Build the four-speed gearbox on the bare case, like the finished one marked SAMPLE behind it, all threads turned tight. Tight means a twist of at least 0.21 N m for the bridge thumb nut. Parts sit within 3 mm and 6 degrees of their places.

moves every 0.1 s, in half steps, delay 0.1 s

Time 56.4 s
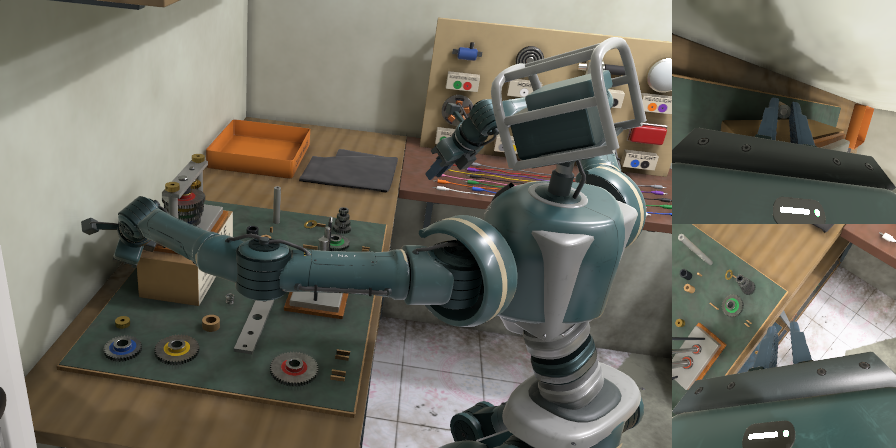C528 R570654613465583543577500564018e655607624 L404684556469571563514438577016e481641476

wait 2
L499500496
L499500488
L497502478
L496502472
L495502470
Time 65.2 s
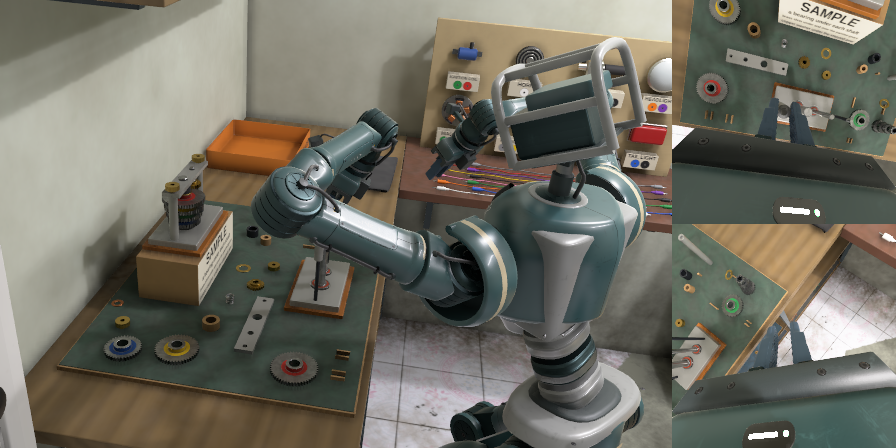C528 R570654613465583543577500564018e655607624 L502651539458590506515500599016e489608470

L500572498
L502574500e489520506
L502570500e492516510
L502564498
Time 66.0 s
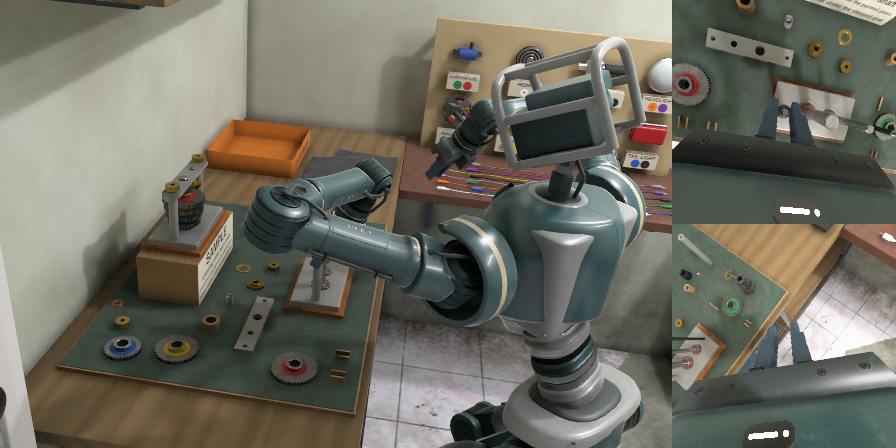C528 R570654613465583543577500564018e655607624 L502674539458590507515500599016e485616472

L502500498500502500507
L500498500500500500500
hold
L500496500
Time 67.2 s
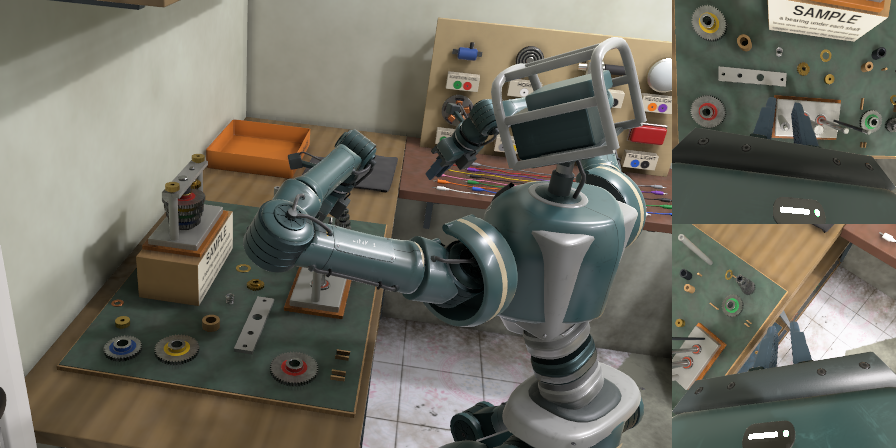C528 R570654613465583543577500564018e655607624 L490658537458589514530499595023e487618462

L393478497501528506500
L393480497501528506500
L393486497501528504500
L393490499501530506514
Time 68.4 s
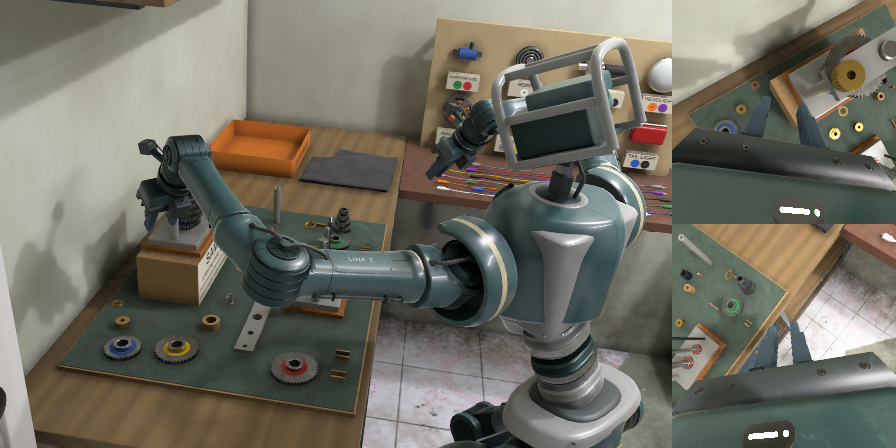C528 R570653613465583543577500564018e655607624 L423656535468585542579500561037e487627454

L412558499503524503500
L424574500502520502500
L443594502502516502500
L464604504502510502500
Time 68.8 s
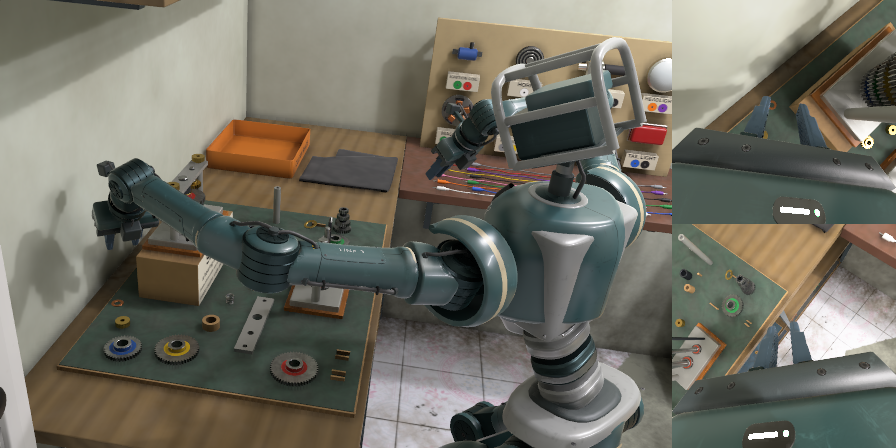C528 R570654613465583543577500564018e655607624 L406669535474583549588500547037e483630466

L482606504
L494598501500502500500
L500572502
L500544502
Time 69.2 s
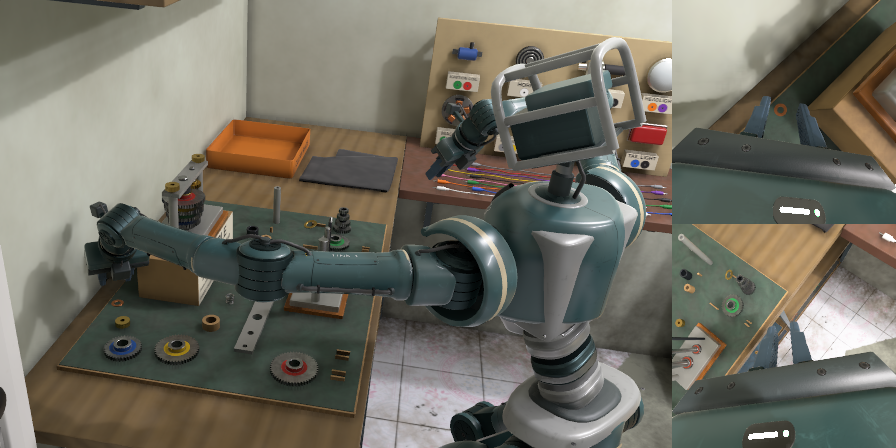C528 R570654613465583543577500564018e655607624 L402690535475583550590500544037e481638471

L502522502
hold
hold
hold
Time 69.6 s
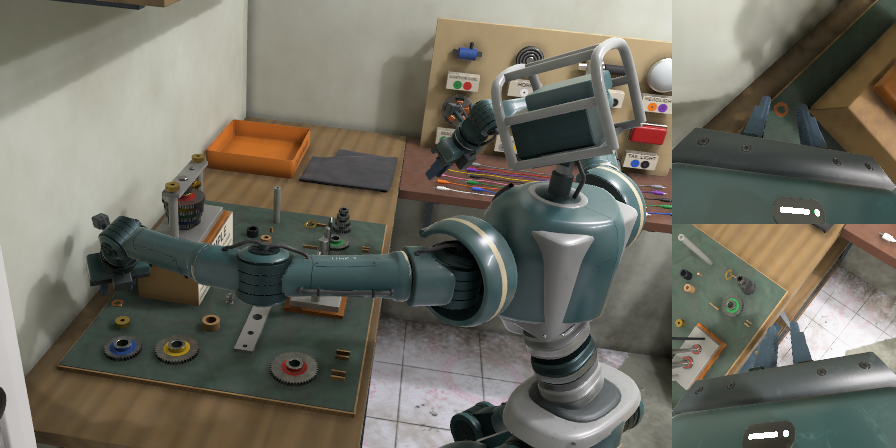C528 R570654613465583543577500564018e655607624 L402694535475583550590500544037e481641472

hold
L498512502500500500495
L497524505
L497532505
L497530505
L498524502
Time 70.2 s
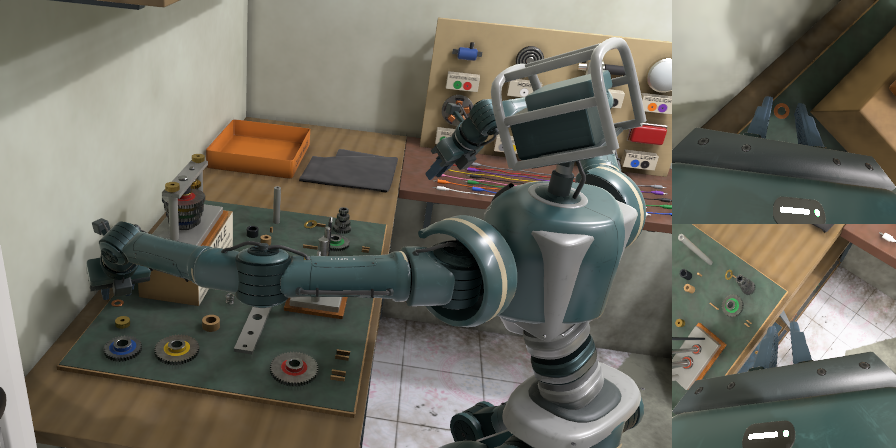C528 R570654613465583543577500564018e655607624 L402698536475583550590500544032e481643473

L500516502
L500508500
hold
hold
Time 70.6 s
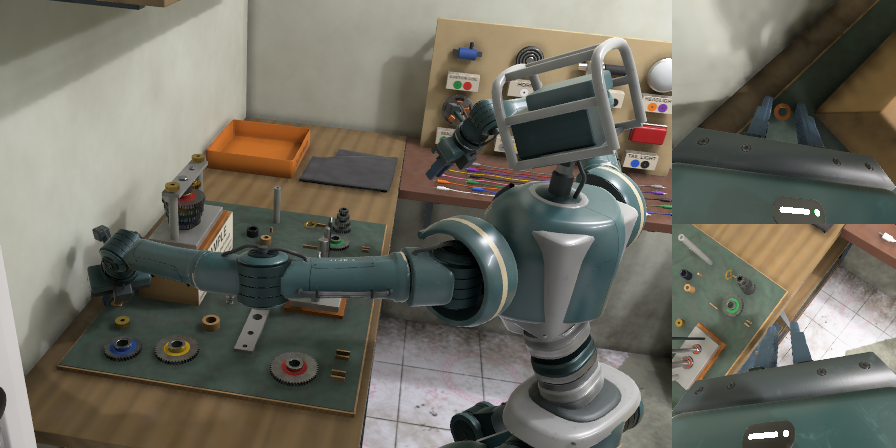C528 R570653613465583543577500564018e655607624 L402701536475583550590500544032e481644474

L500508500500500500467
hold
hold
hold
L500504498
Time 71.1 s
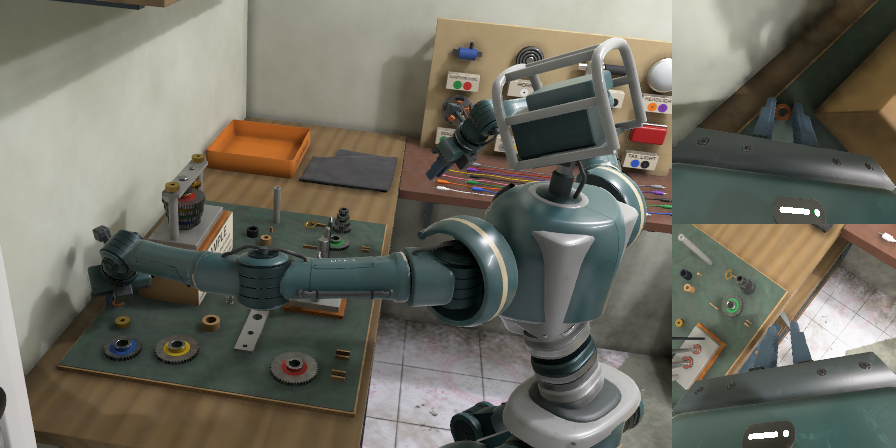C528 R570654613465583543577500564018e655607624 L402701536475582551590500544022e481644474

L500490498
L500468498
L498434500
L500412500e501458496
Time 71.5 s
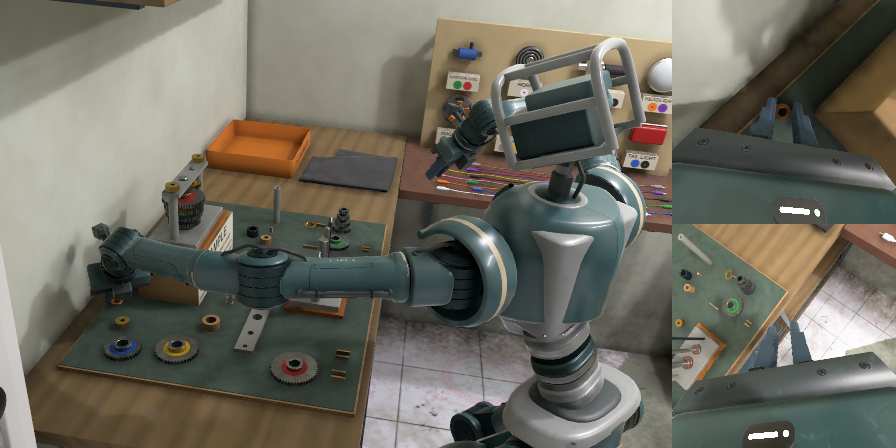C528 R569654613465583543577500564018e655607624 L402698536475583551590500544022e481643473

L504394501
L513390501500498500500
L531394503500494500500
L553406507500490500500
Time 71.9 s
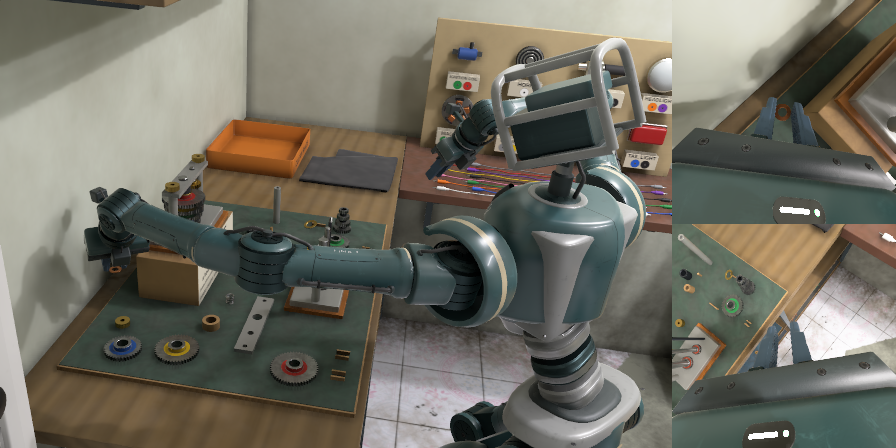C528 R570654613465583543577500563018e655607624 L403678536475583550589500545022e482634471

L576428510500488500500
L591448513500486500500
L603470514500484498500
L610484515500484498500
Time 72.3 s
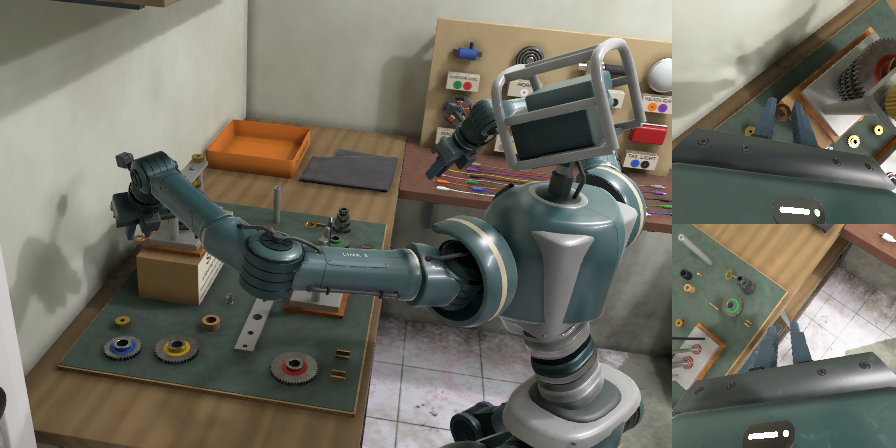C528 R570654613465583543577500564018e655607624 L417662538470583548585501552022e485629459

L612492516500484498500
L610492517502484498500
L610494515502482498500e510498479
L610494515500482498500
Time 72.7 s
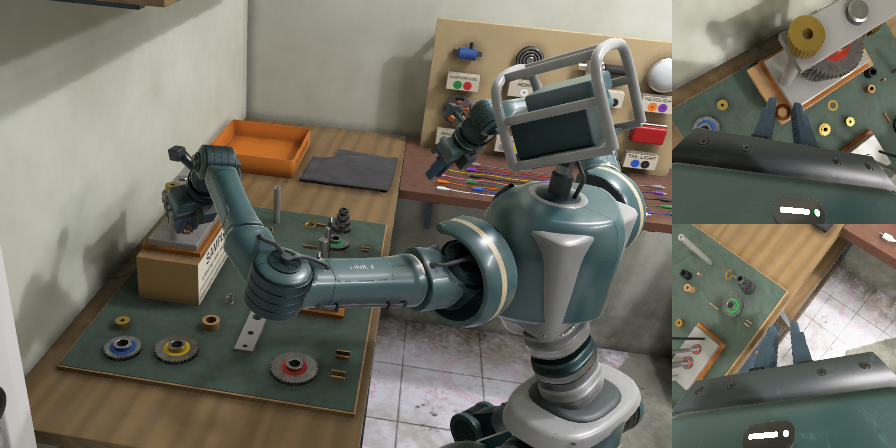C528 R570654613465583543577500564018e655607624 L440659541465583544578500562022e488631450

L612494514500482498500
L612494516500482498500
L611496519500480500500
L607496521500478500500
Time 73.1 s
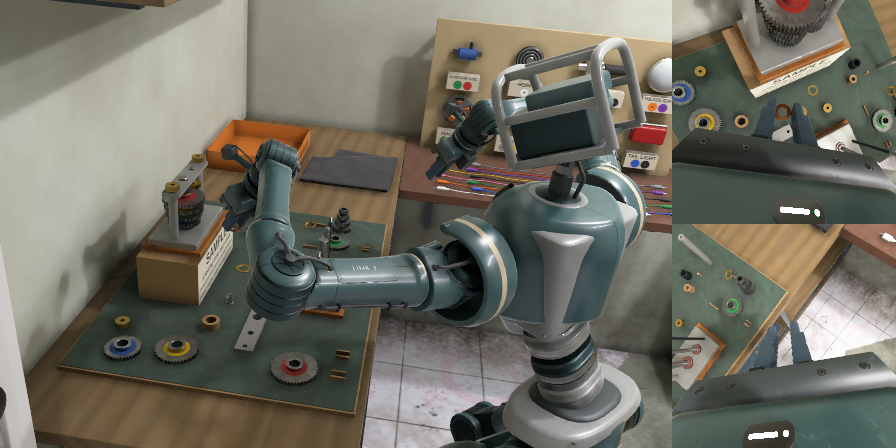C528 R570654613465583543577500564018e655607624 L463657544459583539569500572022e489629449

L605498528500476498500e489448560
L602500535500472498500e489434582
L595506542500466498500e493432608
L585510549500464498500e503434624
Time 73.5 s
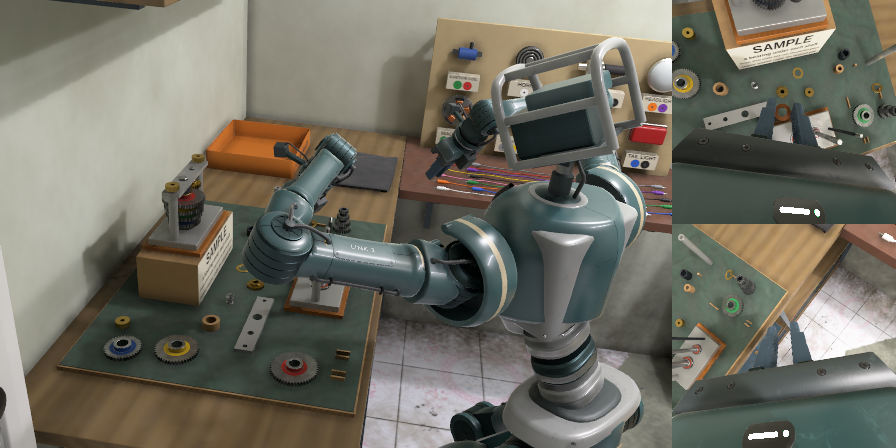C528 R570653613465583543577500563018e655607624 L485657549453583531555500583022e487619461

L570514556502462500500e513442632
L558516559502460500500e523454630
L547520555502462498500
L541522548500468498500
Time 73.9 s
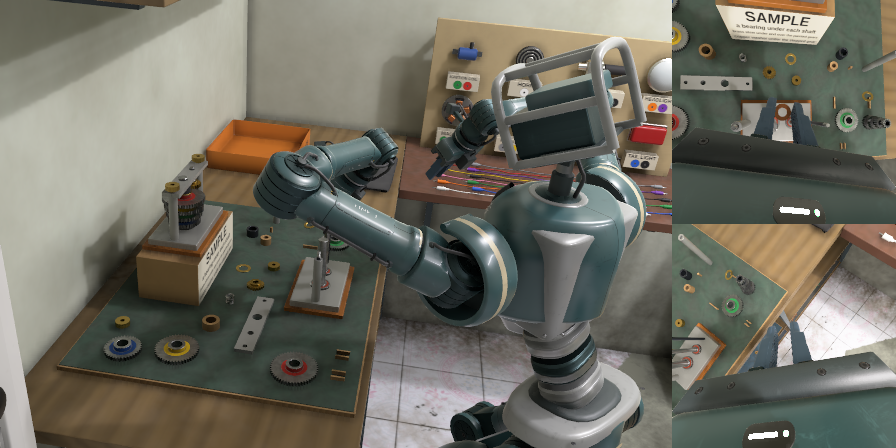C528 R570654613465583543577500563018e655607624 L500659560446583517531500595022e489607488

L527526531500480500500
L511528514
L500518502502498500500
hold
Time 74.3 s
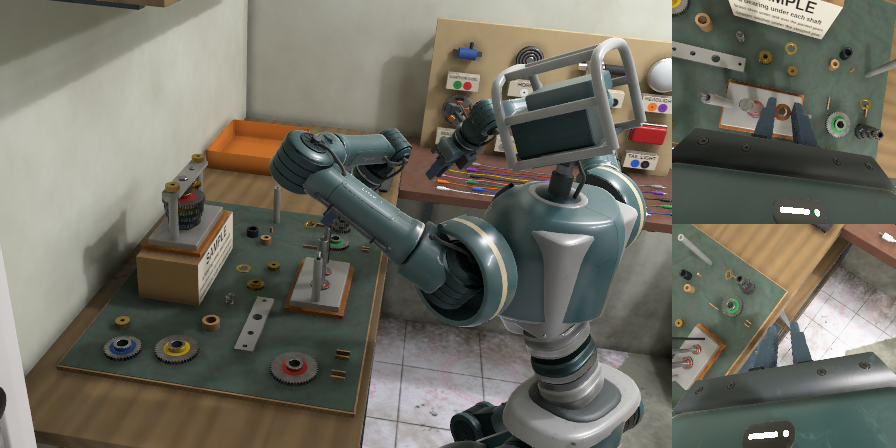C528 R570654613465583543577500563018e655607624 L506665567444583508515501599022e493606503

hold
L500500500
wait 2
L498504500497500484500
L496506501495500468500
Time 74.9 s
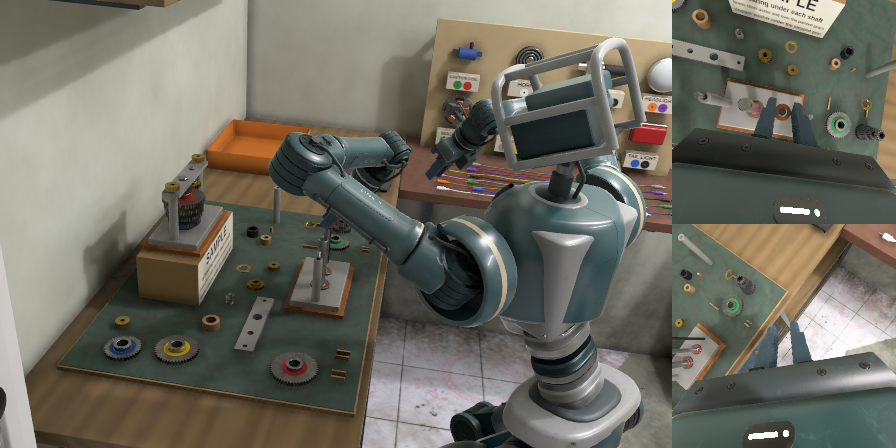C528 R570654613465583543577500564018e655607624 L506665567445583509515500599022e493606503

L494508501495500458500
L498510500495500460500
L500508500497500476500
hold
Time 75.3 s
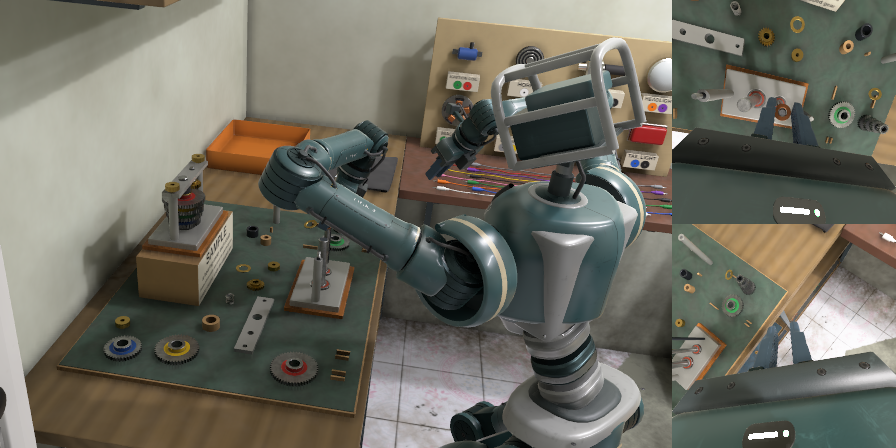C528 R570654613465583543577500564018e655607624 L506667567468594505515500599022e489611498

L504502501
L506500501498500502500
L504500499501500514500
L502500500504500526500
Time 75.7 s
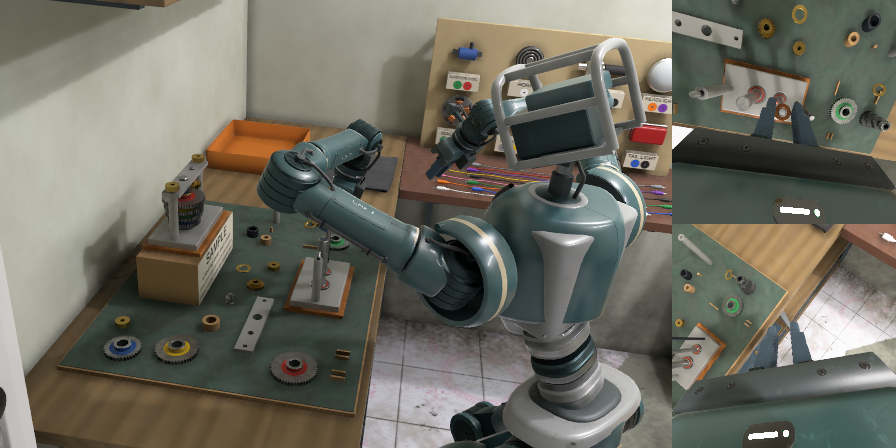C528 R570654613465583543577500564018e655607624 L506668567471596505515500599022e488612498

L502500500505500532500
L500500500505500530500
L498502500504500526500
L498502500504500520500e512486516
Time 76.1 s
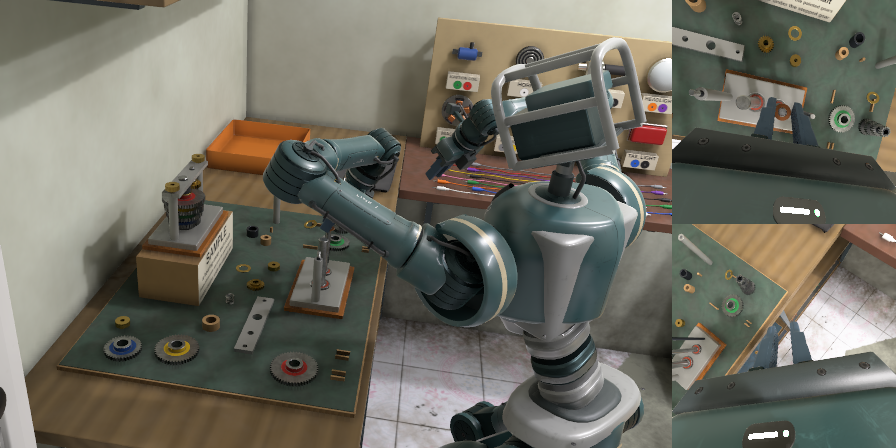C528 R570654613465583543577500563018e655607624 L507668567452588507515500599022e491609502

L498502500
L500502500
L500504500
L500502500
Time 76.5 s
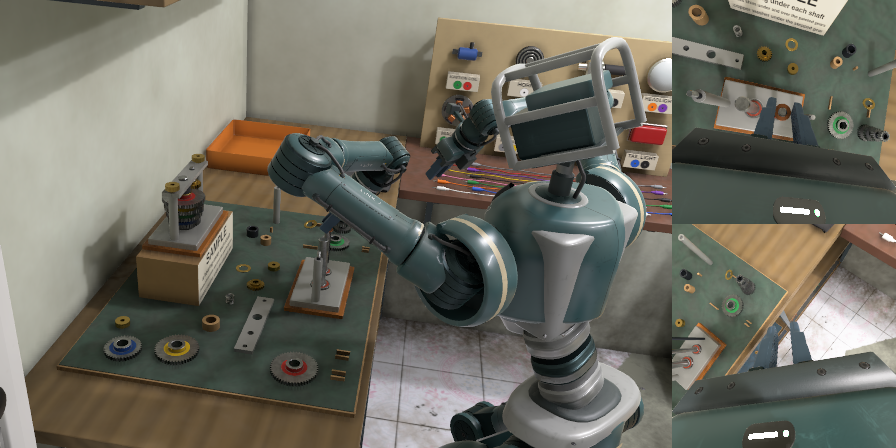C528 R570654613465583543577500564018e655607624 L506668567445583509515500599022e492607504

hold
hold
L500510500
L500524500
L500546500498500500500
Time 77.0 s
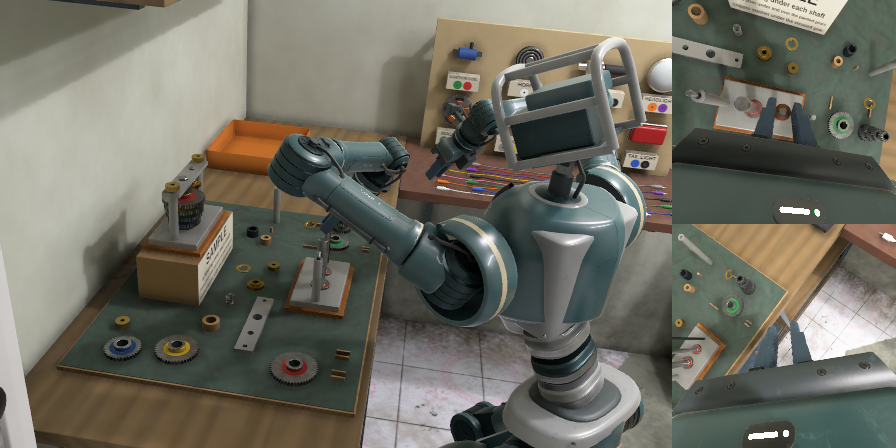C528 R570654613465583543577500564018e655607624 L506669567445583509515500599022e492607504

L500560500
L500566500
L500568498
L500562500e498524517
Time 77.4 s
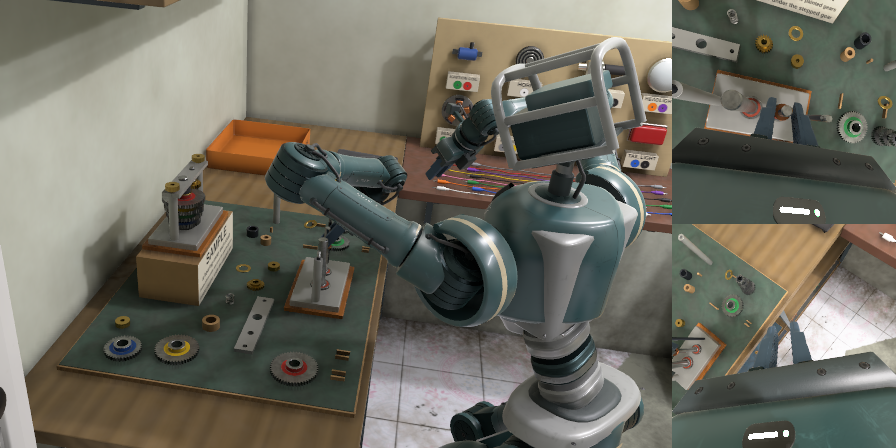C528 R570654613465583543577500564018e655607624 L506680567445583508515501599022e491613508

L500554500
L500538500
L500522500
hold
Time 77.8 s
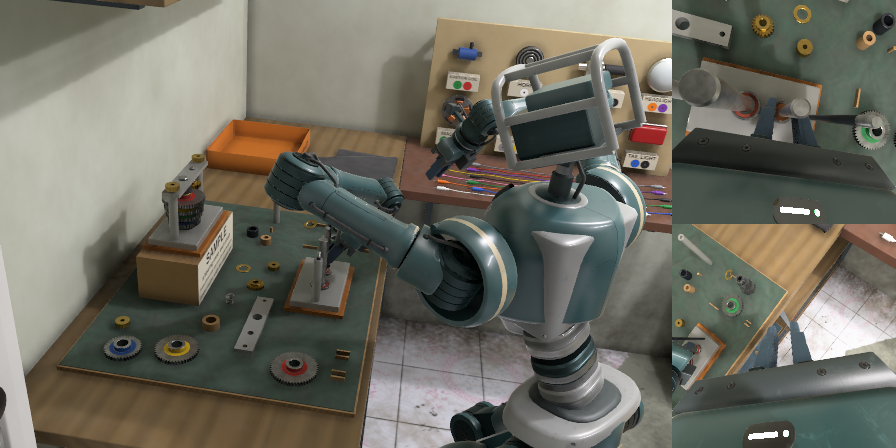C528 R570654613465583543577500563018e655607624 L506692567445583508515500599022e490618511

L502502500500500500510
L500500500500500500508
L500500500
hold
